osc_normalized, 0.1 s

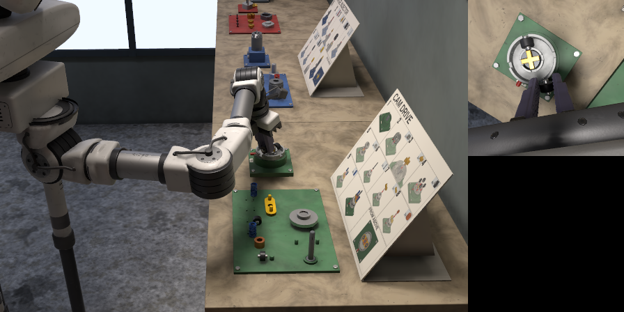R 625 413 963, 15 28 -95, 87 -49 0, 21. Base. Camera 924 -1001 1734, -23 84 -49, 97 26 -1

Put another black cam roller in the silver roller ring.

[-0.016, 0.031, -0.016, -0.004, 0.009, 0.010, 0.73, 0.000, 0.000, 0.000]
